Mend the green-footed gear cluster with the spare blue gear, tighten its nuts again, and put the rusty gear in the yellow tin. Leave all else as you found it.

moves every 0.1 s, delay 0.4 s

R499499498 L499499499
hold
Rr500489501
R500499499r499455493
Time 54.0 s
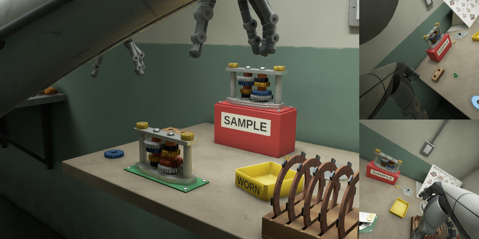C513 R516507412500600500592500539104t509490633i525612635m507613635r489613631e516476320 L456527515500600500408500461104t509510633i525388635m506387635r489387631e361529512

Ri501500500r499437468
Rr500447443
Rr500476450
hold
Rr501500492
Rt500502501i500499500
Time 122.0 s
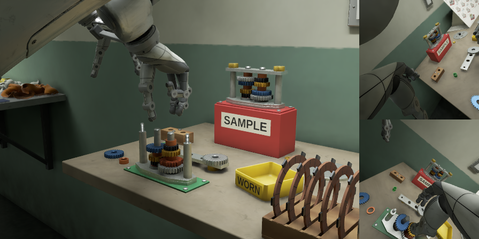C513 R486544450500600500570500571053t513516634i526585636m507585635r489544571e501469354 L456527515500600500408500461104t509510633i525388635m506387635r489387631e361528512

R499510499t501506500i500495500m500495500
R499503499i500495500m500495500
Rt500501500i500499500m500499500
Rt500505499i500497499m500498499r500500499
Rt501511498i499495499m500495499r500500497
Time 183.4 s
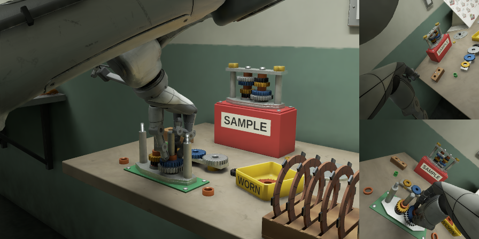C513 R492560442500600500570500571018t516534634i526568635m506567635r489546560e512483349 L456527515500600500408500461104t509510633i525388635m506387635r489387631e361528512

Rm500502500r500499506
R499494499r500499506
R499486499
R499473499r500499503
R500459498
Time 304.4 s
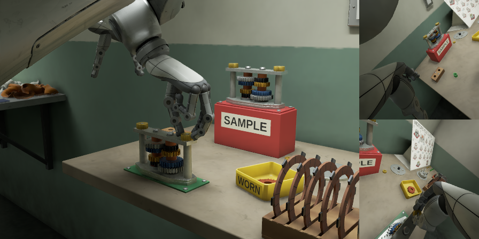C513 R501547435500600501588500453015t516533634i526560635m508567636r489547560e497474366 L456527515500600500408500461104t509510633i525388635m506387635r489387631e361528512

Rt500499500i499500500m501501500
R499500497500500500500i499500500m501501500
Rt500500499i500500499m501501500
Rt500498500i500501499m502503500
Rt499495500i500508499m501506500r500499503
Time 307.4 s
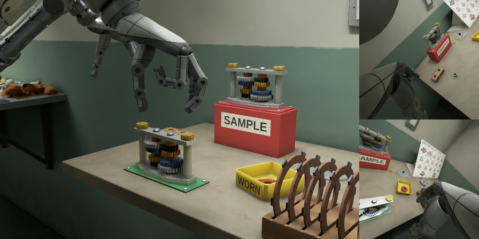C513 R491529411500600500600500494058t513514634i526588636m507588635r489543571e500457337 L456527515500600500408500461104t509510633i525388635m506387635r489387631e361528512

hold
hold
hold
hold
hold
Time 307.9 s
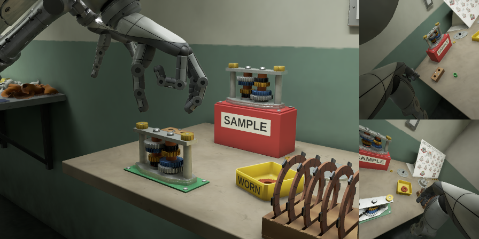C513 R491529411500600500600500494058t513514634i526588636m507588635r489543571e500457337 L456527515500600500408500461104t509510633i525388635m506387635r489387631e361528512

hold
hold
hold
hold
hold
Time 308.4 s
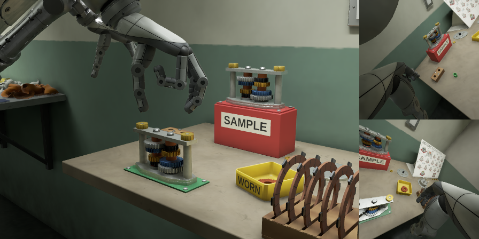C513 R491529411500600500600500494058t513514634i526588636m507588635r489543571e500457337 L456527515500600500408500461104t509510633i525388635m506387635r489387631e361528512

done
